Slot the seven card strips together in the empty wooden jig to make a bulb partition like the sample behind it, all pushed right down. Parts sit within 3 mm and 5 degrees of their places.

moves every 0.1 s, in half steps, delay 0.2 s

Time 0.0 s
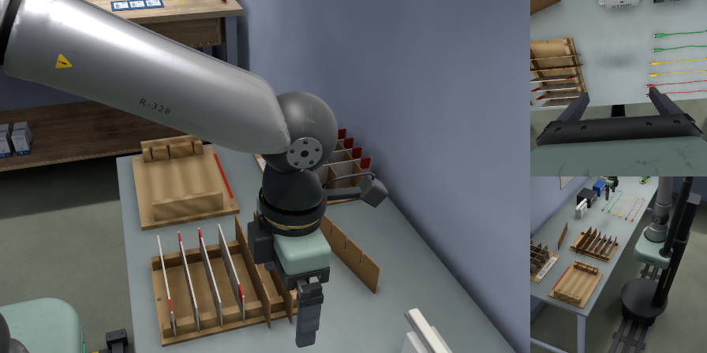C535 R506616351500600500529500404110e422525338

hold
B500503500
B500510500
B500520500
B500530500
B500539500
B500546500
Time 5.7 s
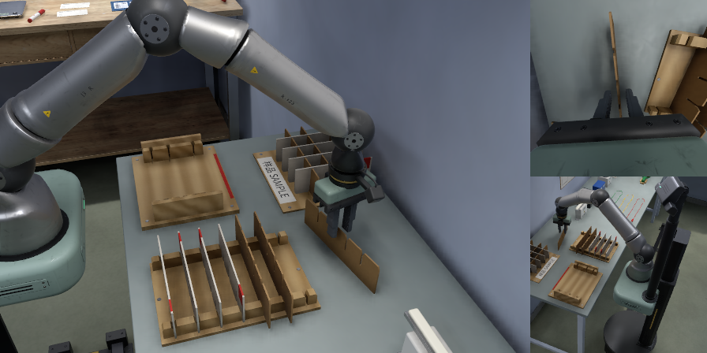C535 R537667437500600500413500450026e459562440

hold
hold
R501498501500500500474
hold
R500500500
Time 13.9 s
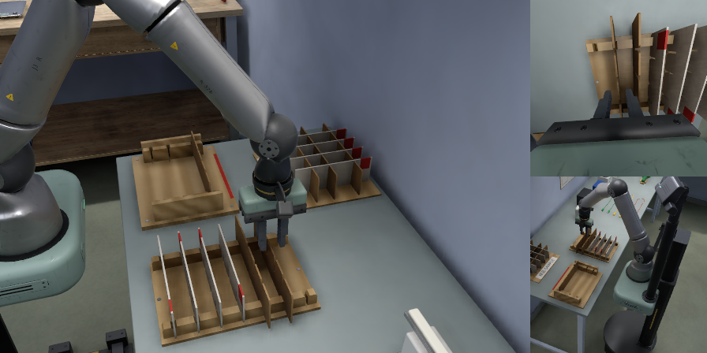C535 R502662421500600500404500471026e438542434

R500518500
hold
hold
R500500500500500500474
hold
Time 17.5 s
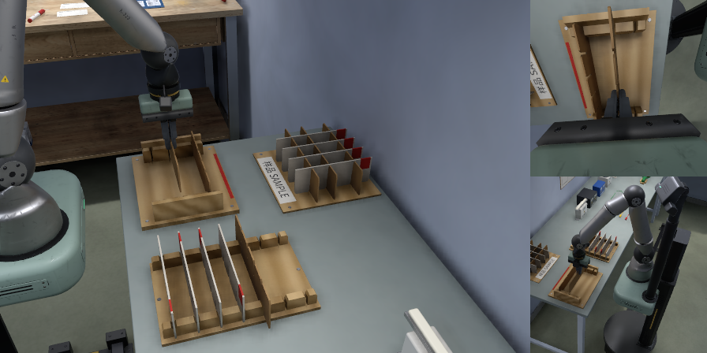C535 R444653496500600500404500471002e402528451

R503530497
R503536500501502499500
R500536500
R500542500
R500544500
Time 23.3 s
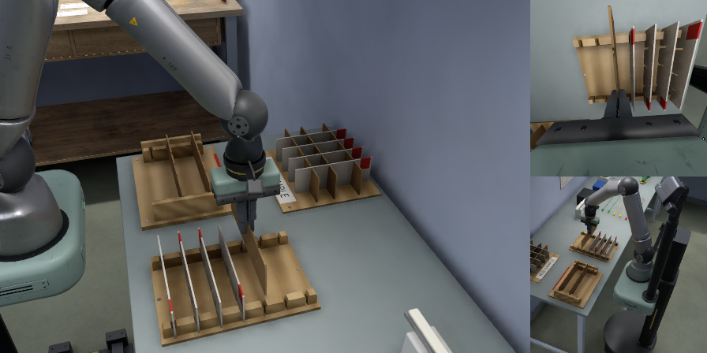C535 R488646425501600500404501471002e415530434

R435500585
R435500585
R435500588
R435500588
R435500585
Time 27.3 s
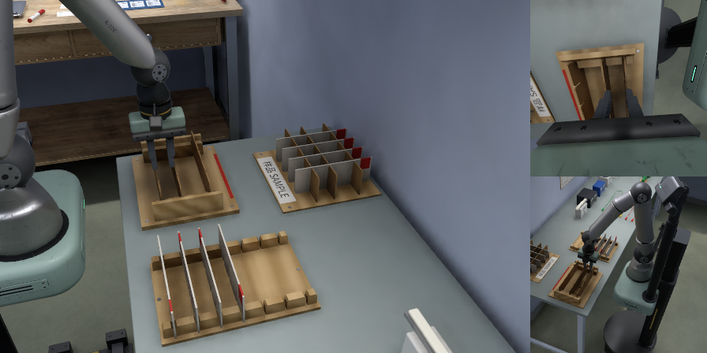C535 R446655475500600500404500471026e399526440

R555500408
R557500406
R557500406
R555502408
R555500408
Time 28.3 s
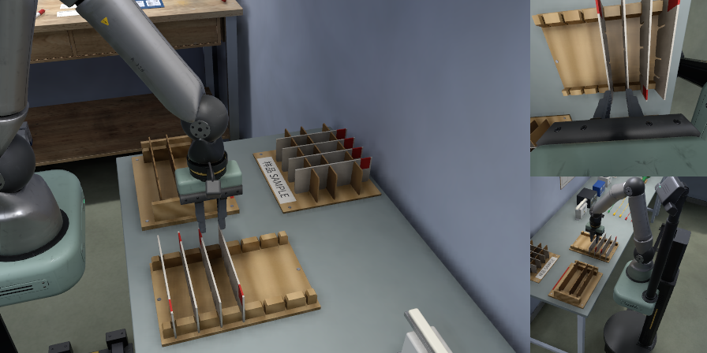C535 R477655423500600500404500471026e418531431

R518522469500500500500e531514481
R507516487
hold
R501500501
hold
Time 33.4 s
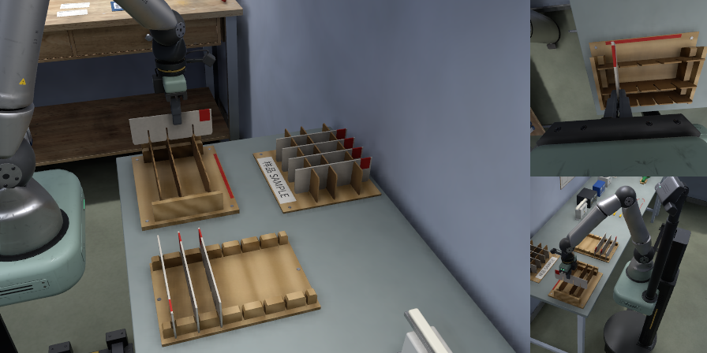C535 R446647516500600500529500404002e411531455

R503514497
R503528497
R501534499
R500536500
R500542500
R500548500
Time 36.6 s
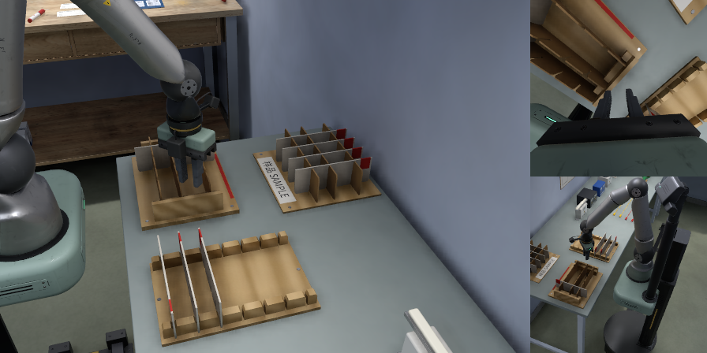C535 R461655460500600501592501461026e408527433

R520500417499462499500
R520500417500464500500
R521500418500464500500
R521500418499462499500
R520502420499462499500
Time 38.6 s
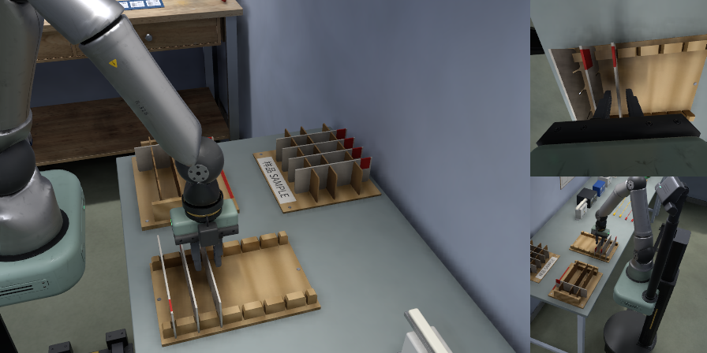C535 R473668416500600500596500529026e422534415

R500500500500500500474
hold
hold
hold
hold
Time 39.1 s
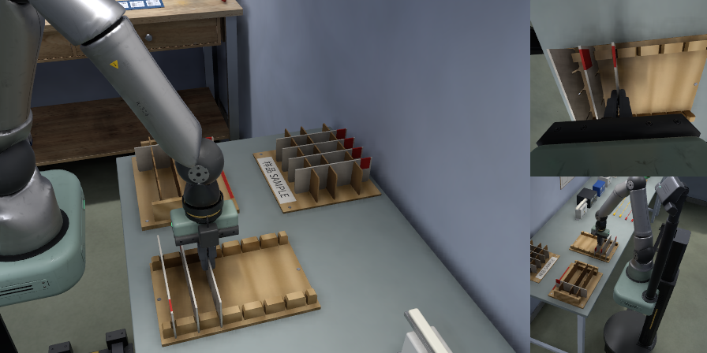C535 R473667416500600500596500529002e422534415

hold
R500478500
R500450500
R499424504500502500500
R498412513500506500500
R492420535500516500500
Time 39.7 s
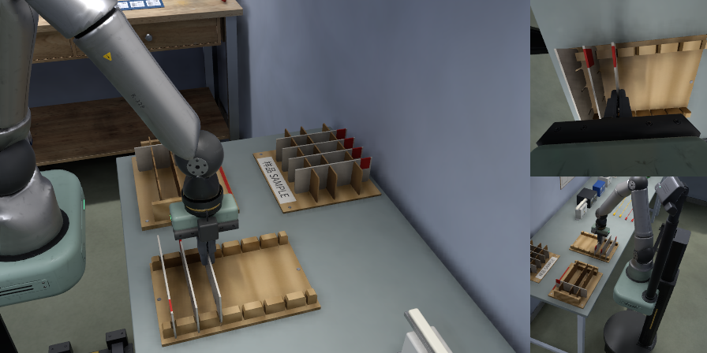C535 R473660416500600500596500528002e414530418

R485442556500528500500
R483468566501534501500
R483488569501534501500
R483498572501536501500
R482500573500536500500
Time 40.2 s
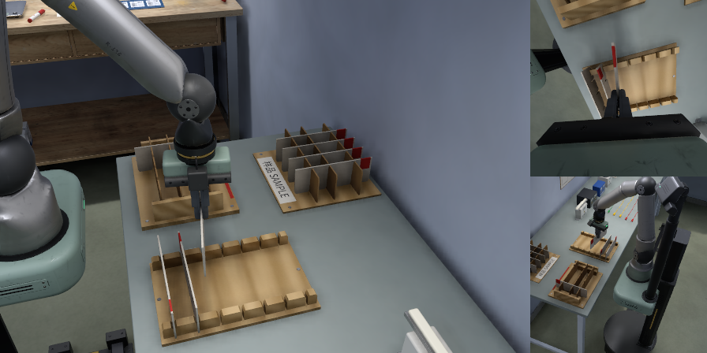C535 R469644428500600500600500506002e401526427

R482502570500536500500
R483502569500536500500
R482500570500536500500
R482500570500536500500
R483500572503536500500
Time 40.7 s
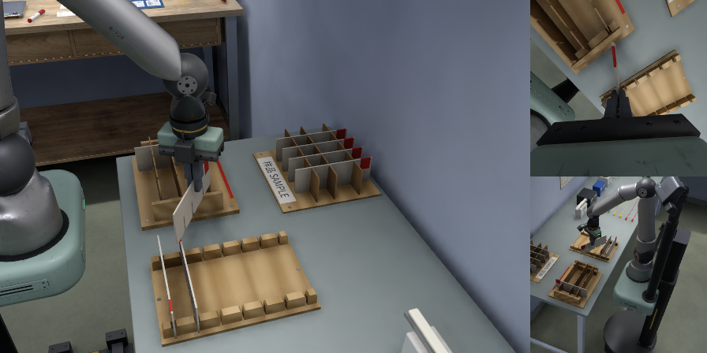C535 R464644448500600499596500472002e398525432

R485500570503536500500
R482500570500536500500
R482500570500536500500
R482500570501536501500
R483500569501536501500
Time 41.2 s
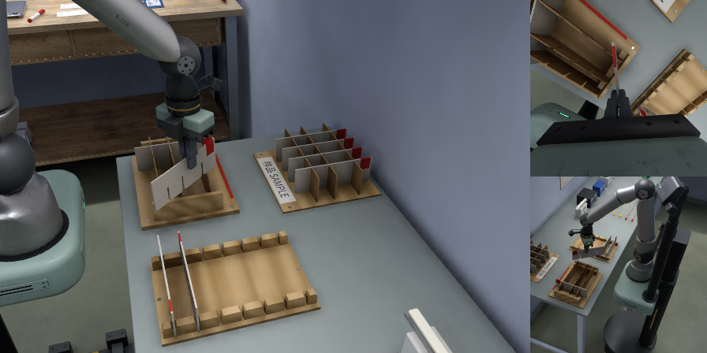C535 R459644468500600500581500441002e400526435

R485500570500536500500
R483500572500536500500e525506512
R482500570500536500500e527506513
R483500569501536499500
R482502568501534499500
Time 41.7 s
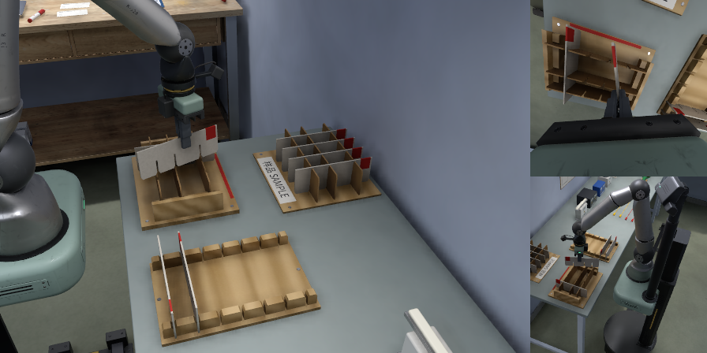C535 R454644488500600499556500417002e406527439

R485506562501532501500
R489514544501524501500
R494516528500516500500
R496510513
R499504504
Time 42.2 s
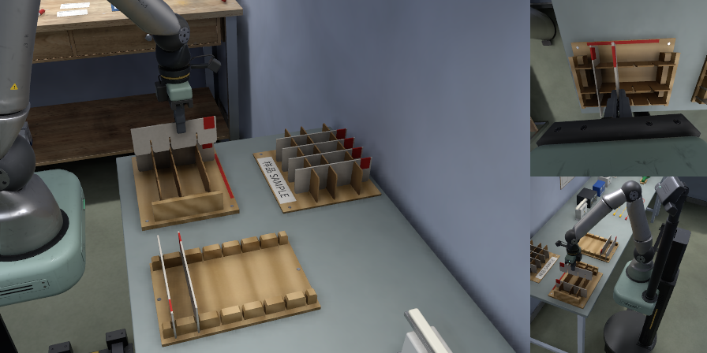C535 R450646503500600500531500405002e412530445

hold
hold
R501514499
R503528497
R504536499
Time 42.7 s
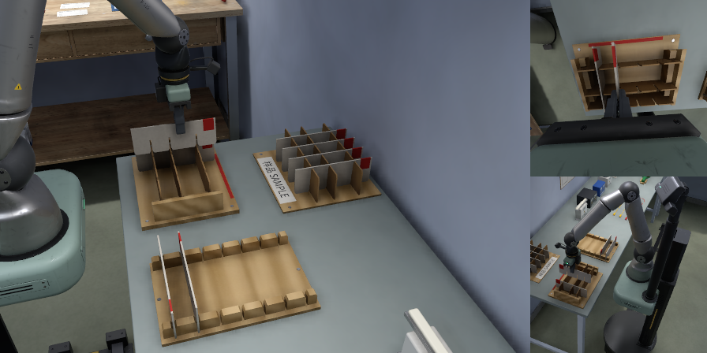C535 R449648504500600500529500404002e414530446

R501538499
R500542500
R499548501
R500548500
R500544500
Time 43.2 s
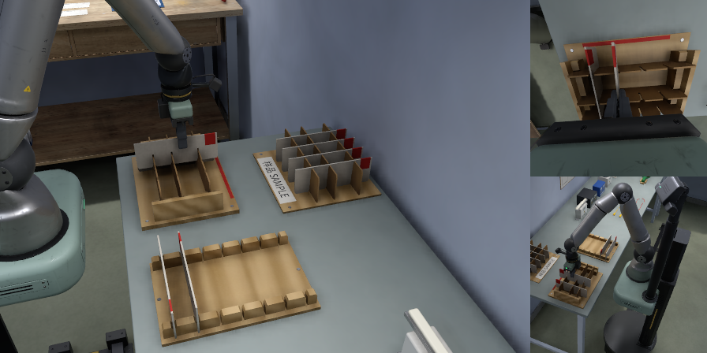C535 R450660504500600500529500404002e421534450

R500532500
R500516500500500500524
R499506499
hold
hold
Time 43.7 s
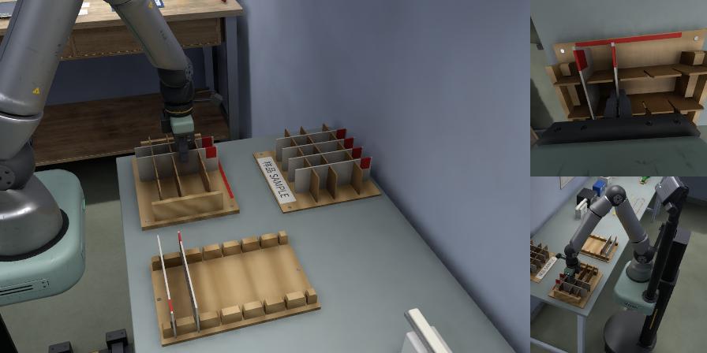C535 R450667504500600500529500404026e425537454

hold
hold
R501474501
R501450496501498499500
R502444473500488500500
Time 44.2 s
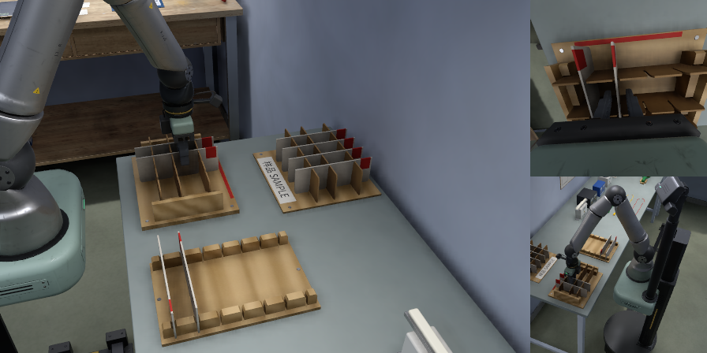C535 R450665504500600500529500404026e424536453

R507452452500476500500
R510470435500468500500
R508490428500464500500
R510500427499464501500
R510502424499464501500
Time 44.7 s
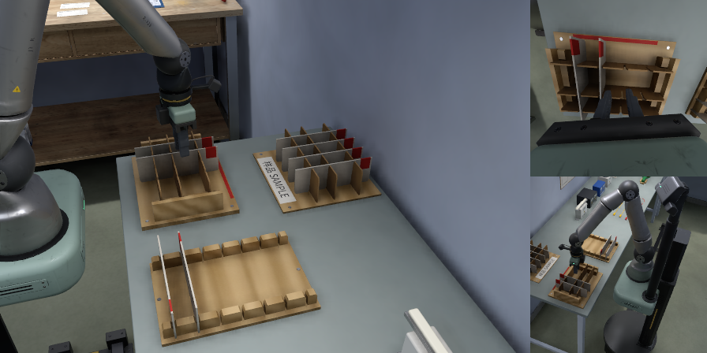C535 R452654491500600500550500414026e414530441

R510500424500462500500
R510500427500462500500e481494469
R510500427500462500500e482494470
R511500425500464500500
R510500424499464499500
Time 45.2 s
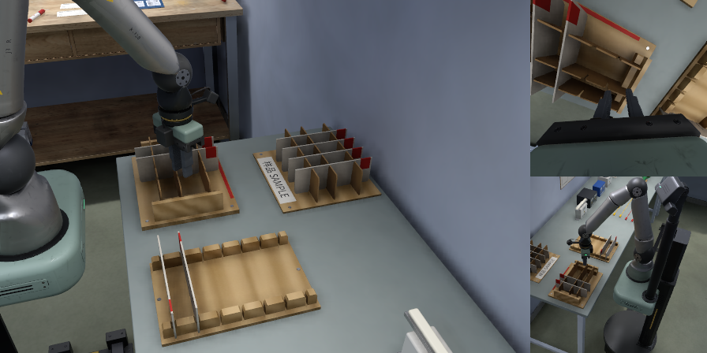C535 R455655470500600501577501437026e408528432

R510500427499462499500
R510500427500462500500
R510500424500462500500
R510500424499462501500
R510500427497462500500
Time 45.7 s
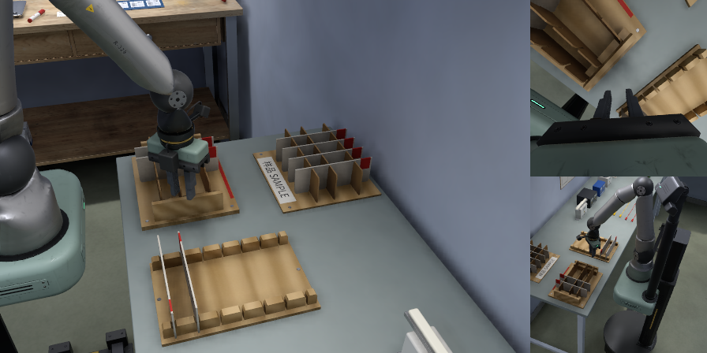C535 R458655449500600501595500468026e404526427

R510500427499462499500
R508500425500464500500
R510500424500464500500
R511500425500462500500
R510502429499464499500
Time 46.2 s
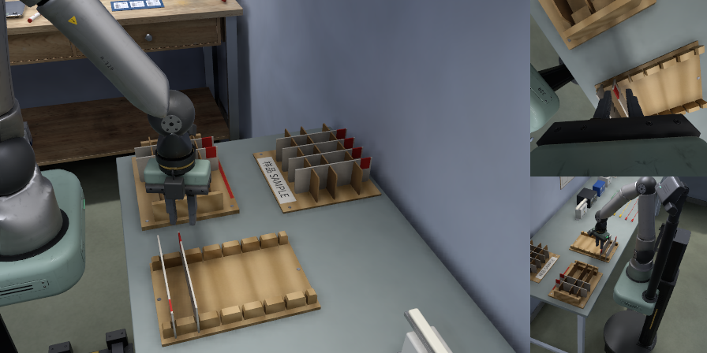C535 R461655428500600501600500503026e403527422

R508508434499468499500
R505516453500476500500
R503524475500486500500
R503516489
hold
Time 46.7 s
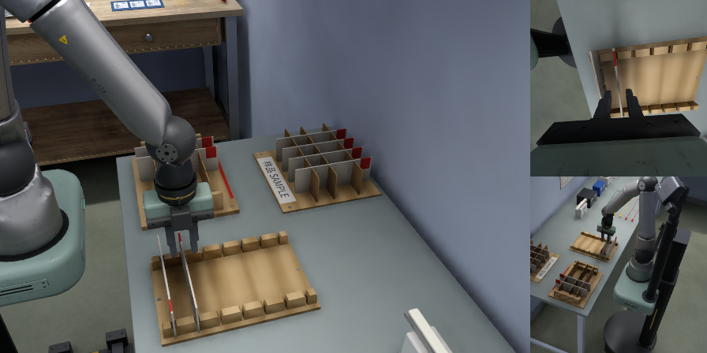C535 R463658413500600501596500528026e407528414

hold
hold
R500520500
R500540500499498501500
R503542500e536518474
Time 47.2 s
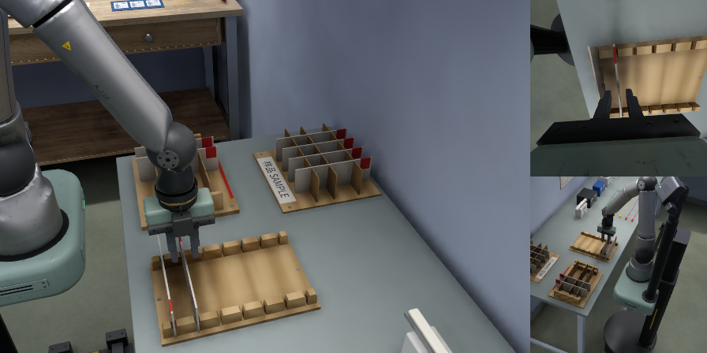C535 R463660413500600500596500529026e409529413

R500532500499500499500e527514479
R500518500
hold
hold
R499500499500500500474
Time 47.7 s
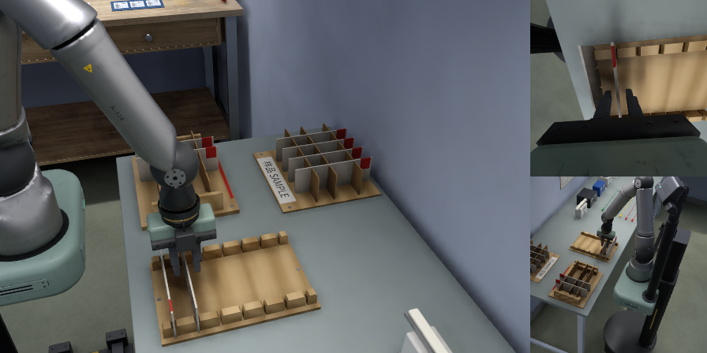C535 R463668413500600500596500529026e415532409

hold
hold
hold
hold
hold
R500476500
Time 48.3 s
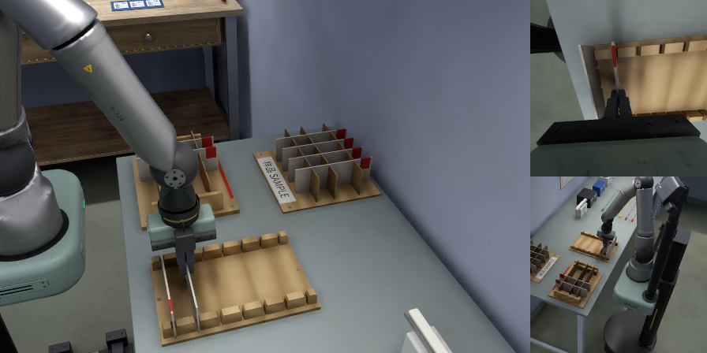C535 R463668413500600500596500529002e415532409

R499450501
R500426506500502500500
R500412511500506500500
R497420531501518501500
R493442551501528501500
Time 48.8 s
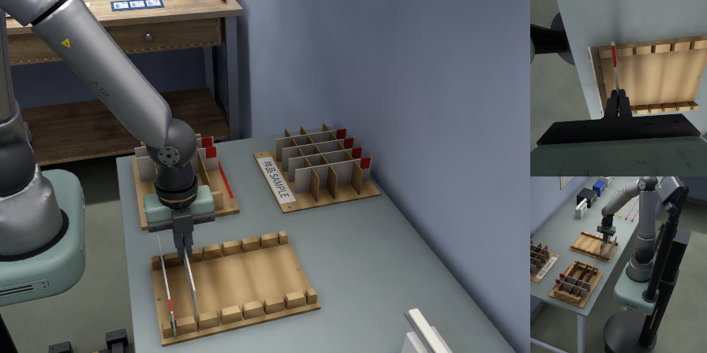C535 R463652414500600499596500527002e402527418

R495468561500534500500
R492488563500536500500
R492500563501536501500
R493502562501536501500
R492500563500536500500
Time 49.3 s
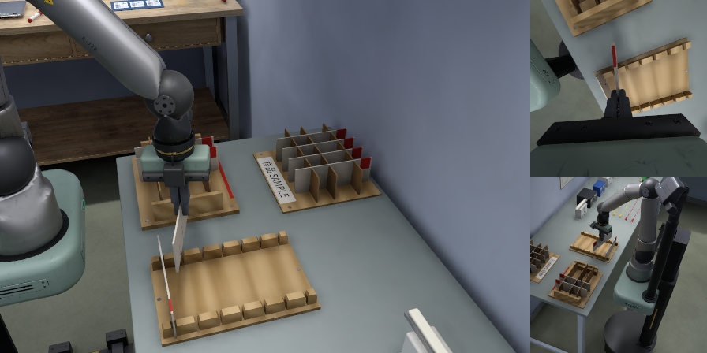C535 R461644430500600499600500496002e394525429

R493500565500536500500
R495500564501534499500
R493500562501536499500
R492500563500536500500
R493500565500536500500
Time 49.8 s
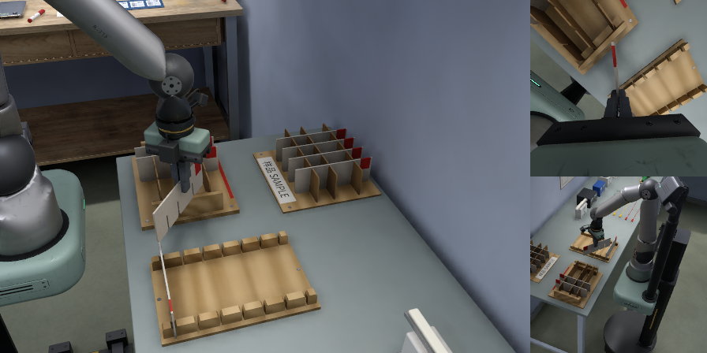C535 R458644448500600500592500462002e393525432

R493500565501536501500
R492500563501536501500
R493500562500536500500
R493500562500536500500
R492500563500536500500
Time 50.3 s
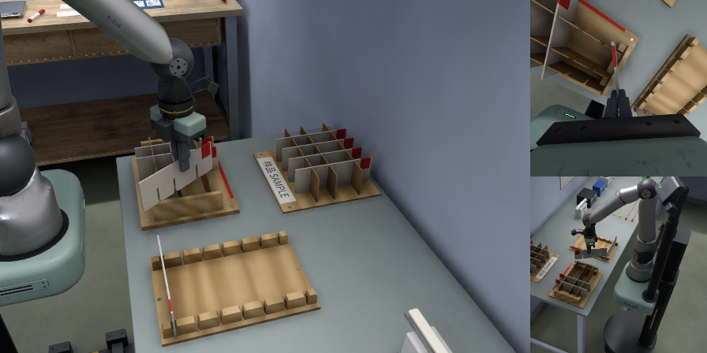C535 R456644465500600499574500433002e398525432

R493500565500536500500
R492500563503536500500e535508499
R493500562503536500500e535510502
R493504559500536500500
R493506556500532500500
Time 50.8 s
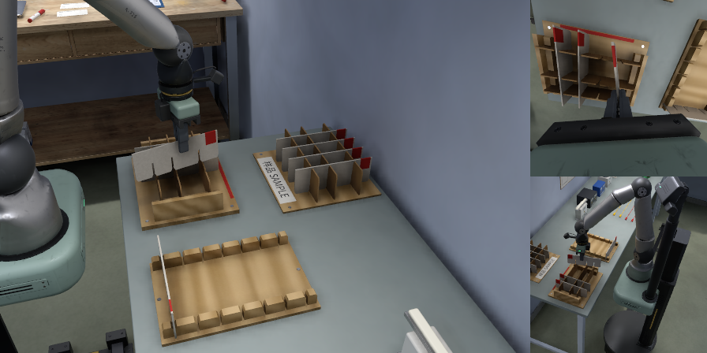C535 R454644483499600500547500412002e407527432

R495512541500522500500
R497516525500514500500
R500512511500508500500
R500504503
hold
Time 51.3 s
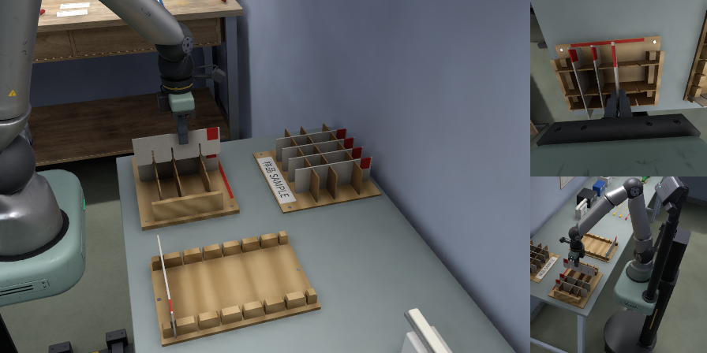C535 R453647493499600499529500404002e414530436

hold
R501514499
R503528497
R501534499
R499536499
R500544500
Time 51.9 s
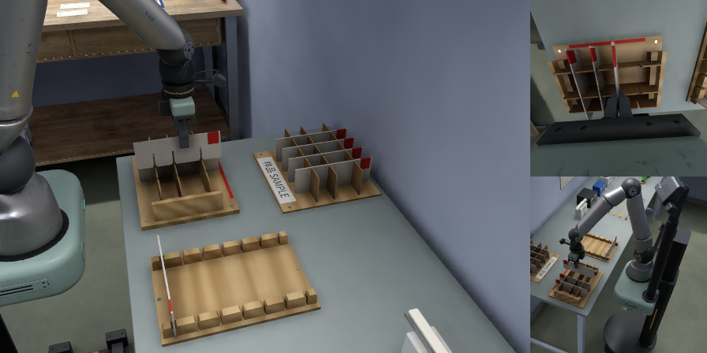C535 R453651492499600500529500404002e419531437

R501548501
R500548500
R499546499
R500532500
R500516500501500499524
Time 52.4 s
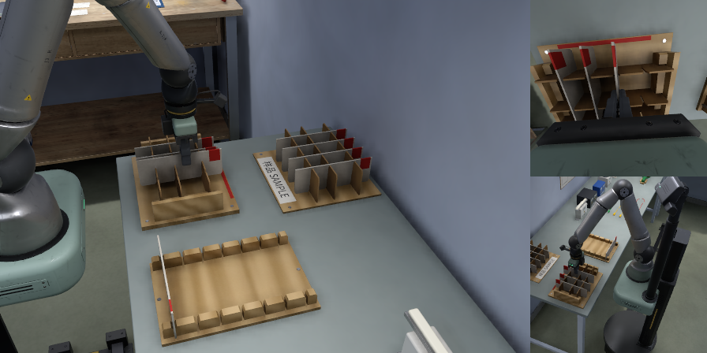C535 R453664492499600500529500404002e428536441

R500504500
hold
hold
R500500500
hold
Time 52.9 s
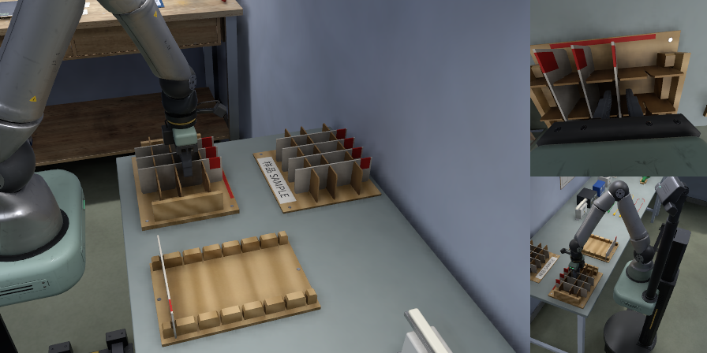C535 R453667492500600500529500404026e429537442

hold
hold
hold
R500476500
R501452496500502500500
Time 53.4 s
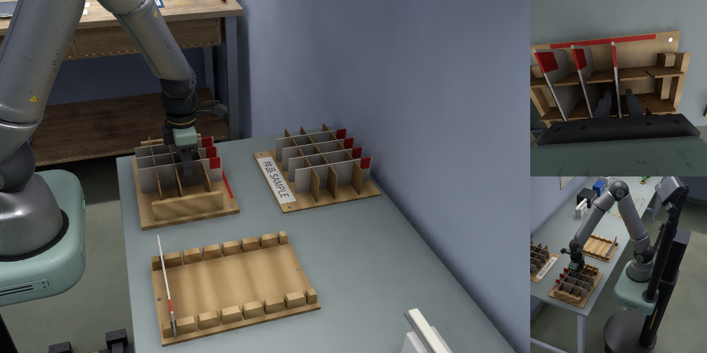C535 R453667492500600500529500404026e429537442

R499444476500512500500
R501450455500524500500
R501470438500532500500e447476468
R501490429500536503500
R501500426500536503500
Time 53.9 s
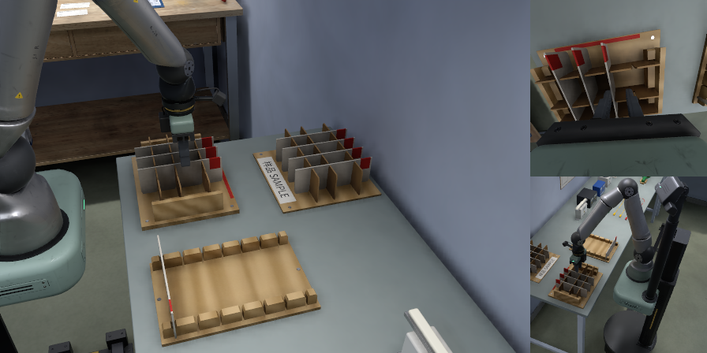C535 R453655486500600500517500401026e415530434

R500500428500536500500
R500500428499536499500
R501500426499536499500
R501500426500538500500
R501500426500538500500
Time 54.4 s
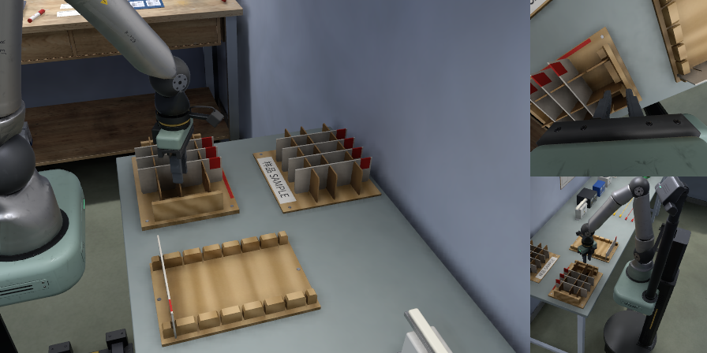C535 R454655465500600500482500402026e405527431

R500500428499536501500
R501500429499536501500
R501500426500536500500
R501500426499538499500
R500500428499538499500
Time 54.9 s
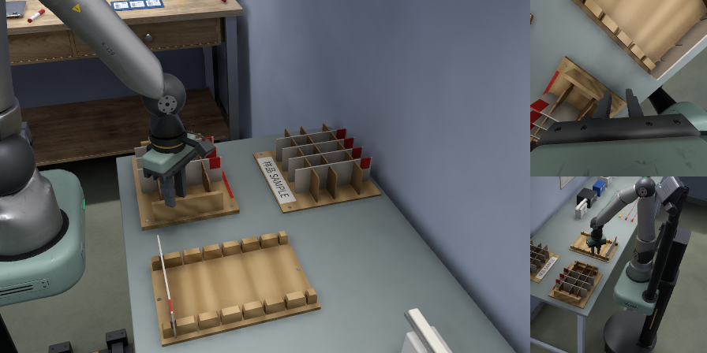C535 R454655445499600501448500415026e399525429

R500500428500536500500
R501500426499536501500
R501500426499536501500
R501500429500536500500
R501500429499538499500
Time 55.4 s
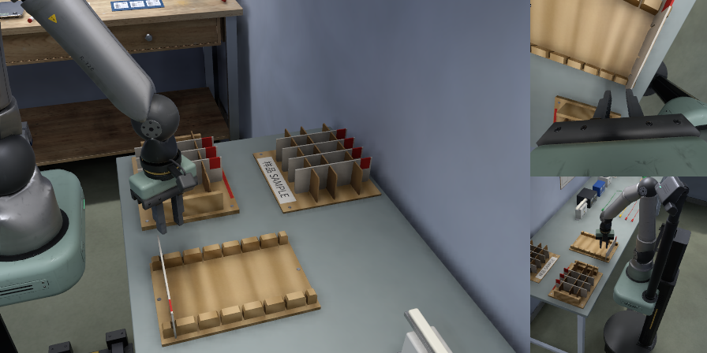C535 R455655425500600501421500438026e398525426

R501502429497536500500
R501508435499532501500
R501516455500522500500
R500522475499512499500
R499516490499506499500
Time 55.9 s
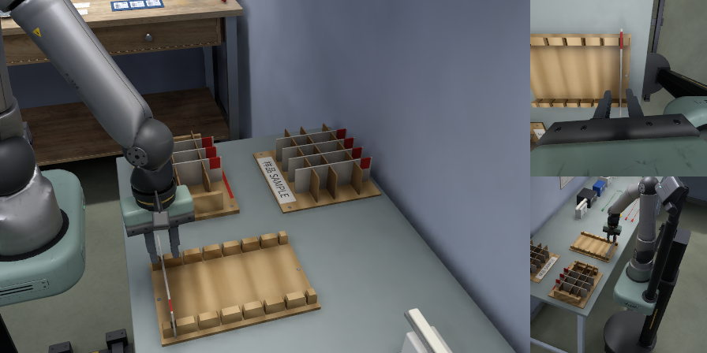C535 R455656406500600500405500467026e402526420

R500506497500502500500
hold
hold
R501520501
R503538500e533512471
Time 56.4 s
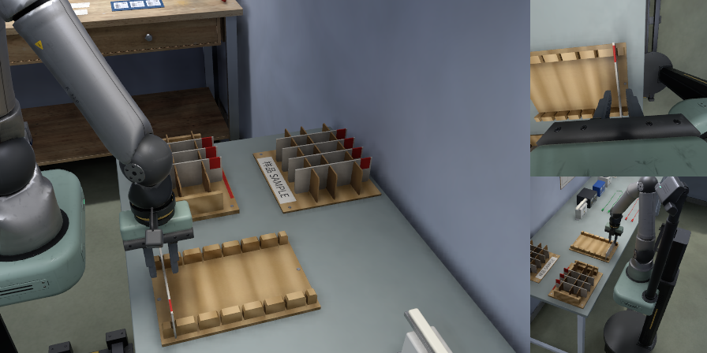C535 R455659404500600500404500471026e404527419

R504540499e535514470
R501532499
R499520501
hold
R500500500
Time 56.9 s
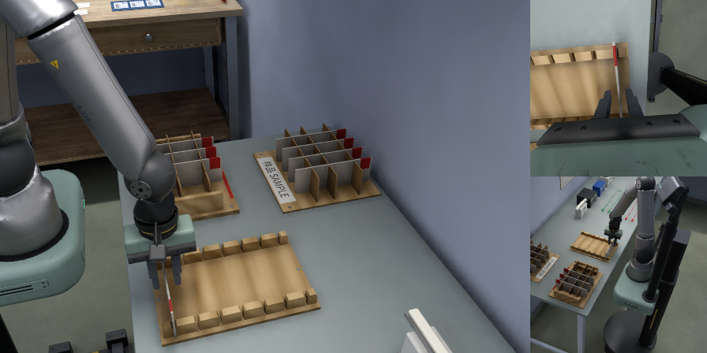C535 R456667404500600500404500471026e412530413

R500500500500500500474
R500500500
hold
hold
hold
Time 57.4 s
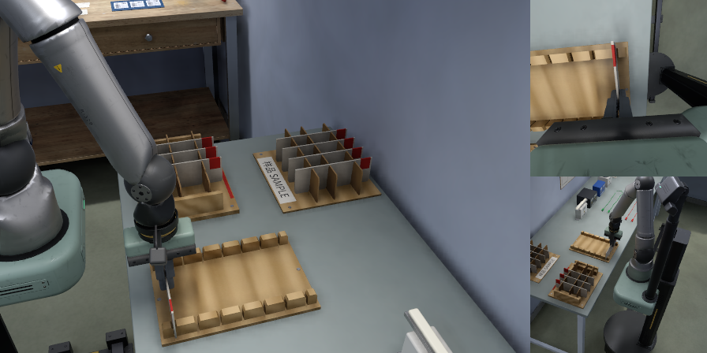C535 R455668404500600500404500471002e412530413

hold
R500476500
R501450501
R501424504500498500500
R501412510500494500500
R498420530500482500500
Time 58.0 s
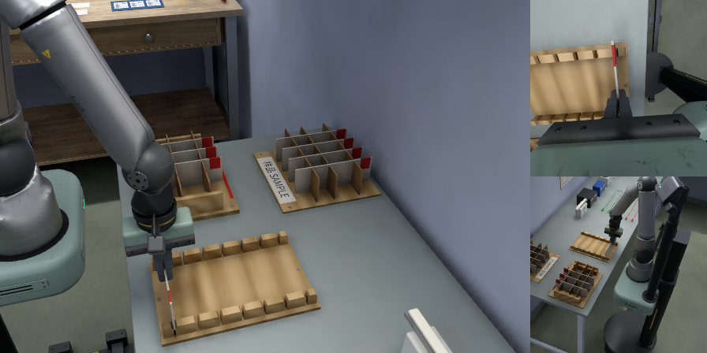C535 R456658404500600500404500470002e403527419

R500440550500470500500
R502468559499466501500
R502490562501464501500
R502500562501464501500
R502500562500464500500
